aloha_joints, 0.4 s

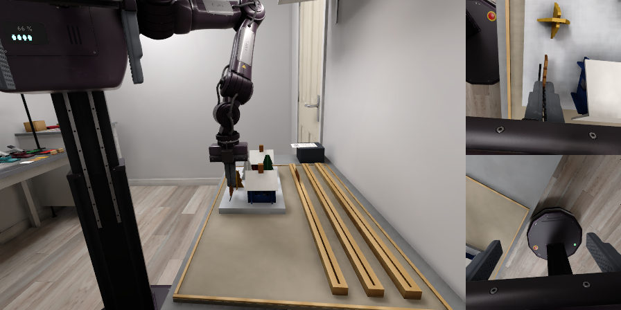R joints 145 -10 -133 96 -29 48 -158, 438 69 378, 0 0 -100, 0 -100 0, 110. L joints 48 102 -110 130 -32 -28 68, 157 369 82, 0 0 -100, 55 83 0, 2. Torso joints 838. Base. Camera 739 104 349, -87 41 -27, 45 89 -7
[0.835, 1.774, -1.921, 2.277, -0.563, -0.486, 1.188, 0.02, 2.524, -0.178, -2.327, 1.675, -0.505, 0.841, -2.756, 1.00, 0.838, 0.000, 0.000, 0.000]

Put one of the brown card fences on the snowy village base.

[0.837, 1.768, -1.919, 2.273, -0.567, -0.486, 1.193, 0.00, 2.524, -0.178, -2.327, 1.675, -0.505, 0.841, -2.756, 1.00, 0.838, 0.000, 0.000, 0.000]
